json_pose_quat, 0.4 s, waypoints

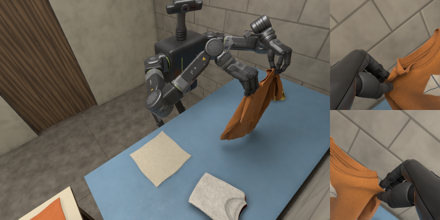R 518 -89 1241, 32 14 -93, 92 17 35, 0, tips 15 39 125, 24 52 126, 4 50 125, -13 47 122, -28 49 109. L 517 107 1242, 32 -15 -93, -92 16 -34, 0, tips 15 -37 125, 22 -51 126, 4 -53 126, -12 -47 122, -28 -49 109. Base. Camera 790 -679 1712, -61 39 -69, 61 79 -9
{"right": {"position": [0.518, -0.089, 1.241], "rotation": [0.081, 0.625, 0.760, 0.161], "gripper": 0.000, "thumb": [0.015, 0.039, 0.125], "index": [0.024, 0.052, 0.126], "middle": [0.004, 0.050, 0.125], "ring": [-0.013, 0.047, 0.122], "little": [-0.028, 0.049, 0.109]}, "left": {"position": [0.517, 0.107, 1.242], "rotation": [0.078, -0.626, 0.758, -0.163], "gripper": 0.000, "thumb": [0.015, -0.037, 0.125], "index": [0.022, -0.051, 0.126], "middle": [0.004, -0.053, 0.126], "ring": [-0.012, -0.047, 0.122], "little": [-0.028, -0.049, 0.109]}, "base": [0.000, 0.000, 0.000]}

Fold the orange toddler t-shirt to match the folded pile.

{"right": {"position": [0.529, -0.089, 1.289], "rotation": [0.099, 0.620, 0.756, 0.184], "thumb": [0.017, 0.060, 0.117], "index": [0.020, 0.039, 0.121], "middle": [0.005, 0.045, 0.123]}, "left": {"position": [0.529, 0.108, 1.290], "rotation": [0.096, -0.622, 0.755, -0.185], "thumb": [0.017, -0.059, 0.118], "index": [0.020, -0.039, 0.121], "middle": [0.005, -0.047, 0.123], "little": [-0.028, -0.050, 0.109]}}
